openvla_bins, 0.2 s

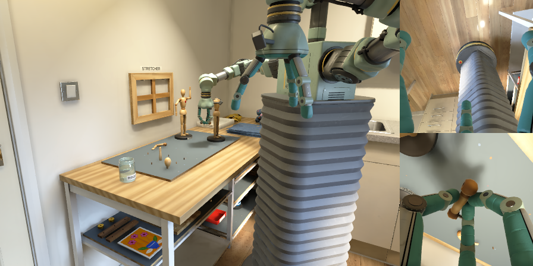R 36 -66 1550, 1 95 31, -36 29 -89, 9, tips 0 -19 146, 9 6 143, -5 6 144. L 154 -56 512, 0 97 24, -98 -4 18, 142, tips 0 82 147, 71 -41 147, -71 -41 147. Base. Camera 475, 0 -97 -24

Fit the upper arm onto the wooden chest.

128 128 128 128 128 128 0 128 129 128 128 128 128 127 127 129 128 128 128 128 128 128 255 128 128 128 128 128 128 128 128 128 149 160 104
